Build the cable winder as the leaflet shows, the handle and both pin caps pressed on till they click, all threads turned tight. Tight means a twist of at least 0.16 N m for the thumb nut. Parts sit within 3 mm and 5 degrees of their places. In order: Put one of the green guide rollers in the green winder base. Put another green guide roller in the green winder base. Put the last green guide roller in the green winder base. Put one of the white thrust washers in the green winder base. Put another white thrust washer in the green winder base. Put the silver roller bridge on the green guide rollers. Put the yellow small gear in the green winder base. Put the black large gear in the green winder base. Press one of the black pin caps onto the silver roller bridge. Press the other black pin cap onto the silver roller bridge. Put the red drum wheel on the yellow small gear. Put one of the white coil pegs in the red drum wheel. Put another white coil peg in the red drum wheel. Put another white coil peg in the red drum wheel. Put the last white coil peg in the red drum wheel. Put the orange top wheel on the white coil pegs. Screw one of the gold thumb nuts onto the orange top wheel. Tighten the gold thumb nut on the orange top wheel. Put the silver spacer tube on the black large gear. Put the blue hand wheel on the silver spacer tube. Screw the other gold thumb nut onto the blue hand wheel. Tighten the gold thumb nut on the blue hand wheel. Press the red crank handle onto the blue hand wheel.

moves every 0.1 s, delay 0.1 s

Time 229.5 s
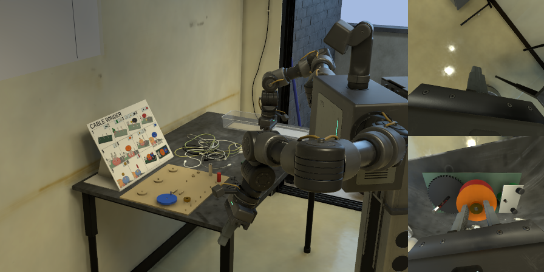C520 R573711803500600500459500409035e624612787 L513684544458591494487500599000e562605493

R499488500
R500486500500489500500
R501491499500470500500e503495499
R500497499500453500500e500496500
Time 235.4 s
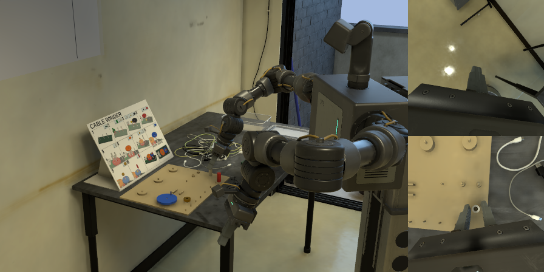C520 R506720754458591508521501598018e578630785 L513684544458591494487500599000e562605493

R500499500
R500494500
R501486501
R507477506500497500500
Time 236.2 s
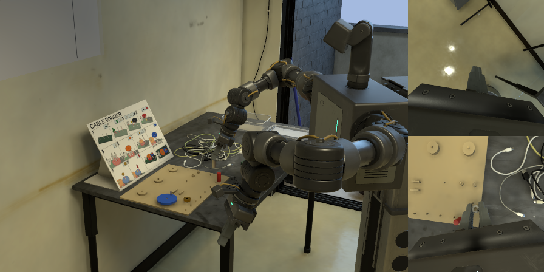C520 R513709761458591505511500599014e592618788 L513684544459591494487500599000e562605493

R544484538499485500500
R546486538499486500500
R547487538500487500500
R547488537500489500500
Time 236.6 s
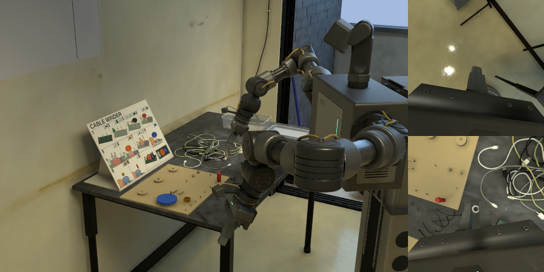C520 R529702775458591496492501600014e613605788 L513684544458591494487500599000e562605493

R548488538500490500500e540476489
R548489536500490500500e536481489
R548489536500488500500e531483489
R549489537500487500500e523485490
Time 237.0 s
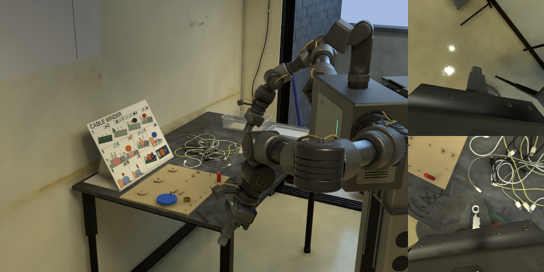C520 R545698788458590491479500598014e624598785 L513684544458591494487500599000e562605493

R548489537500487500500
R548489537500487500500
R548489536500487499500
R547490535500488499500
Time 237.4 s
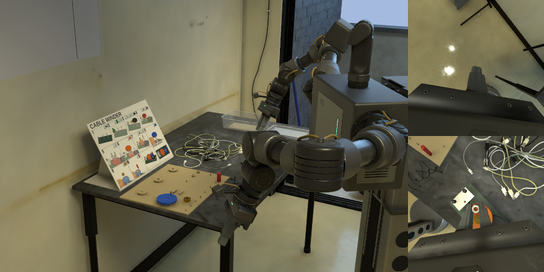C520 R564694803460590484462500593014e632592781 L513684544458591494487500599000e562605493

R546492534500489500500
R537497528500490500500
R526503519500492500500
R513507510
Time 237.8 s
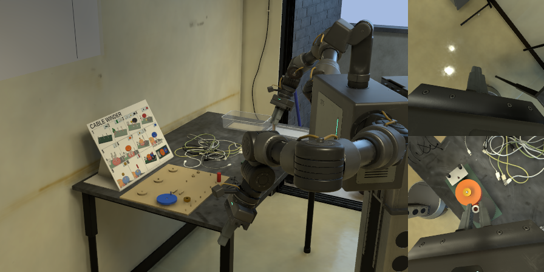C520 R582691817464590477447501585014e631590781 L513683544458591494487500599000e562605493

R505508504
R500506500
hold
hold
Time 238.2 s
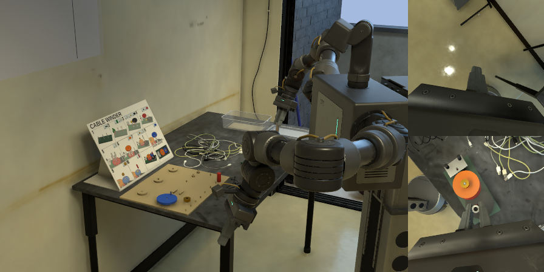C520 R585694819465590476445501584014e630592782 L513684544458591494487500599000e562605493

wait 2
R500502500
R500504500
R500506500
R500508500
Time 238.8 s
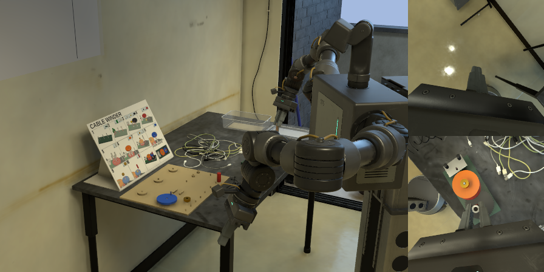C520 R585695819465590476445501584014e630592782 L513684544458591494487500599000e561605493

R500513500
R500519500
R500524500
R500527500
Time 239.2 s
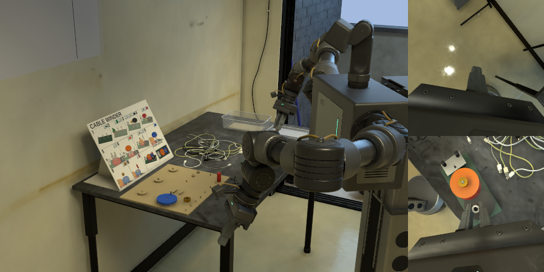C520 R585700819464590476445501584014e629597784 L513684544458591494487500599000e562605493

R500528500e498521505
R500527500e498523505
R500524500
R501518500
